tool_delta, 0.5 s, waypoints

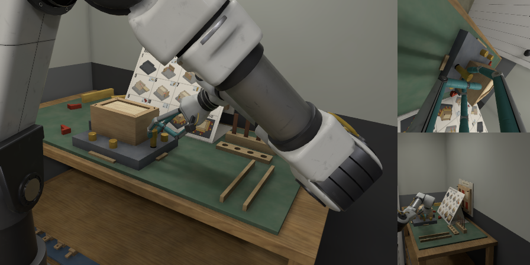R -98 373 841, -65 68 34, -57 -74 36, 38, tips 0 41 169, 14 8 201, -16 11 201. Base. Camera 456, 3 39 92, 100 -8 0

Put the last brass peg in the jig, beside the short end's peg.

R500494504502501501485t500501500i479498493m521497493 B500500500
